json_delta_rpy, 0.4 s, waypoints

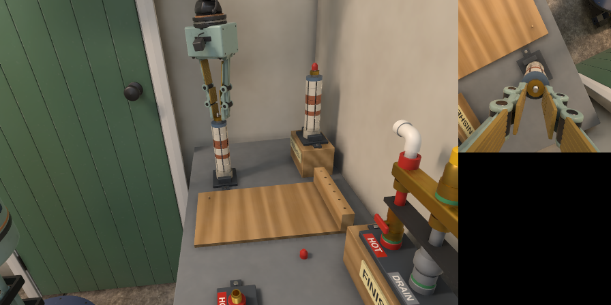R 722 264 240, 0 0 -100, -82 57 0, 26. Base. Camera 737 -580 534, 0 89 -46, 100 -5 -9

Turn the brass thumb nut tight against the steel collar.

{"arm": {"position": {"x": 0.0, "y": -0.1, "z": 0.0}, "rotation": {"roll": 0.0, "pitch": -0.1, "yaw": -0.6}, "grip": 0.22}, "base": {"forward": 0.0, "left": 0.1, "turn_left": 0.0}}
